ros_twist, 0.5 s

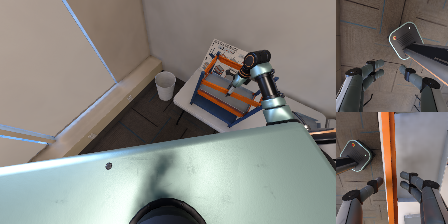R 449 -445 349, -1 1 -100, 71 -71 -2, 36, tips 0 -27 146, 12 26 147, -12 26 147. L 124 242 208, -3 -7 -100, -59 -81 8, 32, tips 0 25 145, 12 -24 147, -12 -24 146. Base. Camera 110 -10 928, 41 -6 -91, -15 -99 0

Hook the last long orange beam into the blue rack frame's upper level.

right_twist: {linear: {x: 0.002, y: -0.001, z: -0.004}, angular: {x: 0.00, y: 0.00, z: 0.00}}
right_gripper: {position: 0.025}
right_thumb: {thumb_x: 0.000, thumb_y: 0.010, thumb_z: 0.000}
right_index: {index_x: 0.000, index_y: -0.009, index_z: 0.000}
right_middle: {middle_x: 0.000, middle_y: -0.011, middle_z: 0.000}
left_twist: {linear: {x: 0.000, y: 0.000, z: 0.000}, angular: {x: 0.00, y: 0.00, z: 0.00}}
left_gripper: {position: 0.032}
left_thumb: {thumb_x: 0.000, thumb_y: 0.000, thumb_z: 0.000}
left_index: {index_x: 0.000, index_y: 0.000, index_z: 0.000}
left_middle: {middle_x: 0.000, middle_y: 0.000, middle_z: 0.000}
cmd_vel: {linear: {x: 0.000, y: 0.000}, angular: {z: 0.000}}
